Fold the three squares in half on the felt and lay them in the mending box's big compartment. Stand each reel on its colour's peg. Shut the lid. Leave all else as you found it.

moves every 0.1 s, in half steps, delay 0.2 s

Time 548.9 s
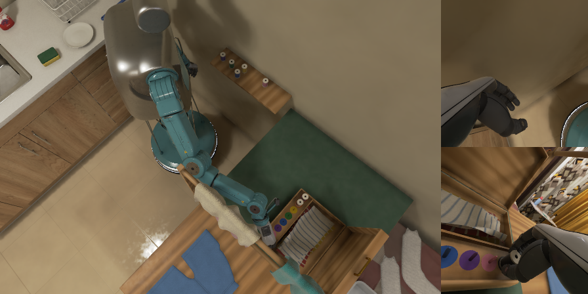C569 R536842276504599487528486405026t516525624i521567625m504566625e465787345 L432927536480594473445466424030t515476624i521431625m504431625e398810552

Ri500504500
hold
R500498500
R500486500i500501500
R500474500
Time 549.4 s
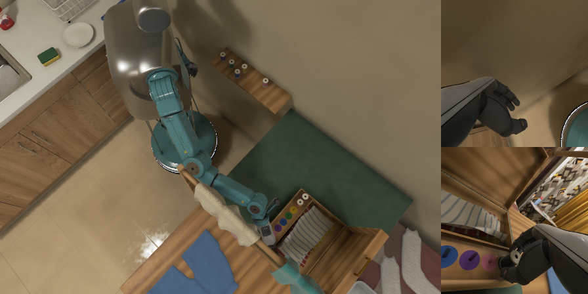C569 R536842276504599487528486405036t515521624i521572625m504572625e465787345 L432927536480594473445466424030t515476624i521431625m504431625e398810552

R498470499
R501470498
R501468498
R500470500
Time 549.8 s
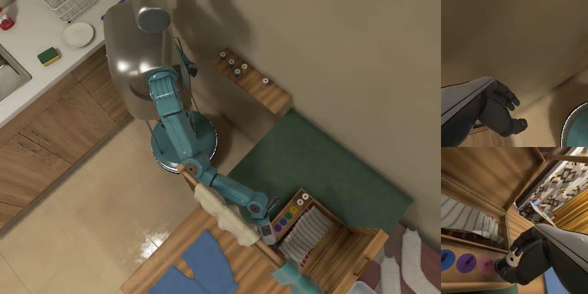C569 R535837276504599486528486405037t515520624i521573625m504572625e463786343 L432927536480594473445466424030t515476624i521431625m504431625e398810552

R500482500
hold
R500500500
hold
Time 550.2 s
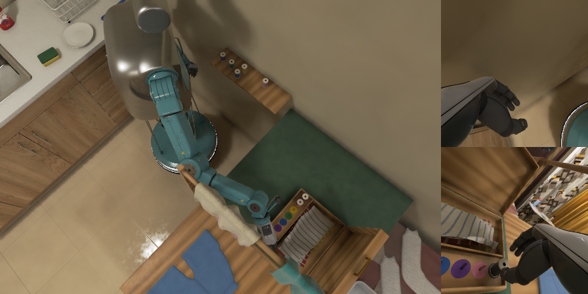C569 R536832276504599486528486405037t515520624i521573625m504572625e463785342 L432927536480594473445466424030t515476624i521431625m504431625e398810552

R501498504500498500500
R511486530500492500500
R522474556501486502500
R525468569501482502500
R524468571501482502500
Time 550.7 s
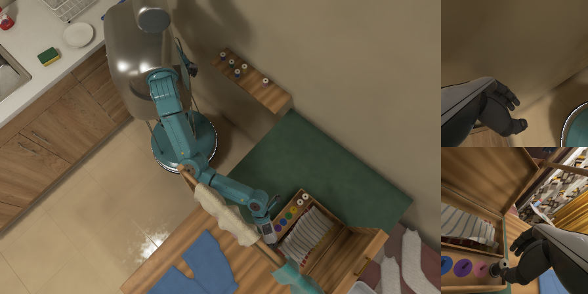C569 R538829282504599487533486407037t515520624i521573625m504572625e461786342 L432927536480594473445466424030t515476624i521431625m504431625e398810552

R524472573501482502500e490502497
R523476575501480502500
R521480576501476502500
R522484579499472502500m500501500
